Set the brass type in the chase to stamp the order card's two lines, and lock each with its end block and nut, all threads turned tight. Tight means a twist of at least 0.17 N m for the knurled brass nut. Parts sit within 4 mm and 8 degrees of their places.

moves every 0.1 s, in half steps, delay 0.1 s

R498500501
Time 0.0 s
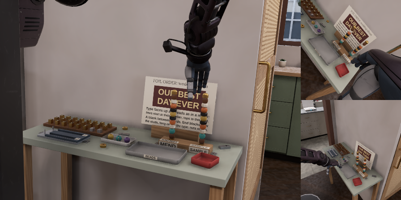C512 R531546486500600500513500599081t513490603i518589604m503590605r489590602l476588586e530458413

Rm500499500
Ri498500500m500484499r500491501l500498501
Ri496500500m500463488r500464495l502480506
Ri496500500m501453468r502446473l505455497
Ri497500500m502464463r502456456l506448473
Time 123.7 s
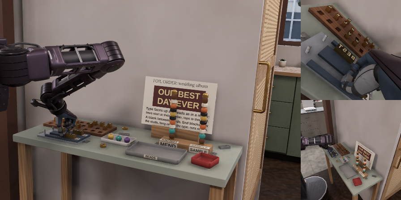C512 R422609576500600500539500592005t513528604i513553605m505537553r492536547l481535543e468528539

hold
Rt501508498i501492498
Rt500499500i500499500
Rt500498500i500502500
Rt500497500i500503500
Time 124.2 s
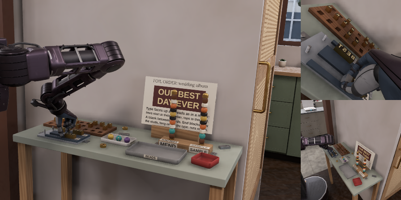C512 R422609576500600500539500592007t513526604i513553605m505537553r492536547l481535543e468528538

Ri500503500
hold
Ri500502500
Rt500499500
R498492499
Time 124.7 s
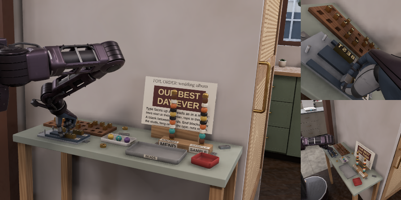C512 R422609576500600500539500592010t514524604i513556605m505537553r492536547l481535543e468528538

R498474499i500501500
R506462516t500497500i500499500m500499502r500500501l500500501
R517462542i499500500m500500505r500497503l501497503
R533472574t499498500m500499506r500499505l500499503
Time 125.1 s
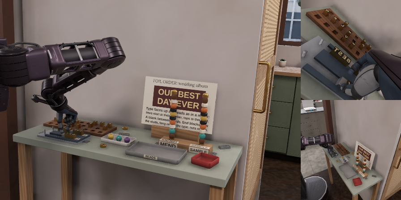C512 R423604578500600500539500592012t513523604i513557605m505537554r492535547l481535543e468525538

R544480600m500499506r500499503l501498503
R552486617m500500504r500500502l500500504
R554490619t500499500i500501500m500501503r500500502e477490523
R554496619m500500502l500500503
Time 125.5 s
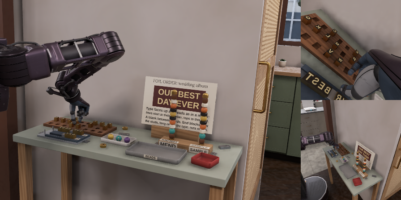C512 R432600597500600499539501592013t513521604i513557605m505536560r492534552l482533548e468520538

R552502617m500500502r500500502
R546510600r500500502e477542531
R536520579e480552528
R524522548502500499500r500500502
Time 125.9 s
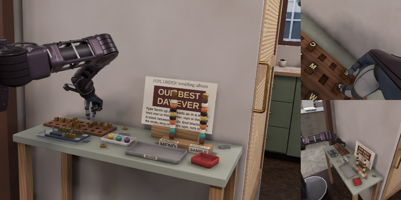C512 R442601618499600499539501592014t513521604i513558605m505536562r492534554l482533550e462523544

R509514521
hold
hold
hold
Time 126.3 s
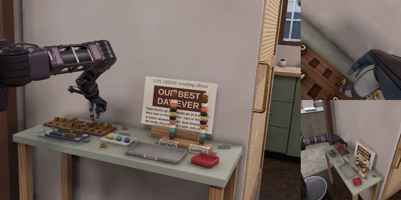C512 R444604623500600500539500592014t513521604i513558605m505536562r492534556l482533550e460528546

hold
R496512501
R496524501
R496528501
R496524499e501526502
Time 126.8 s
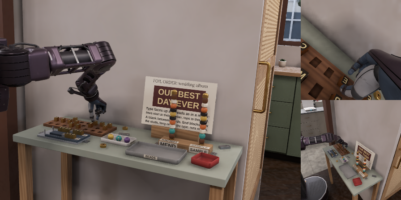C512 R444606623500600500539500592014t513521604i513558605m505536562r492534556l482533550e460530547

R496514499
hold
hold
hold
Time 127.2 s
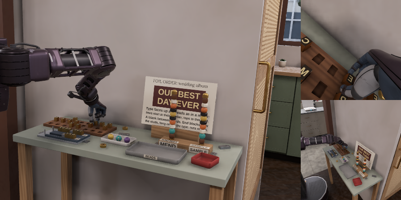C512 R444609623500600500539500592014t513521604i513558605m505536562r492534556l482533550e460533547

Rt500504500i500497500
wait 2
Rt500503500i500497500
Ri500497500
Rt500502500
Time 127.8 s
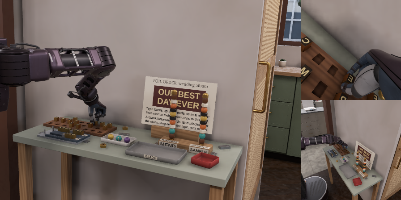C512 R444609623500600500539500592008t513525604i513555605m505536562r492534556l482533550e460533547

hold
Rt500509498i501492498m500500498r500500498l501500499
Rt501515495i502486495m500500497l501500498
Rt502516494i503485494r500500497
Rt502516494i503484494m500500497l501500498
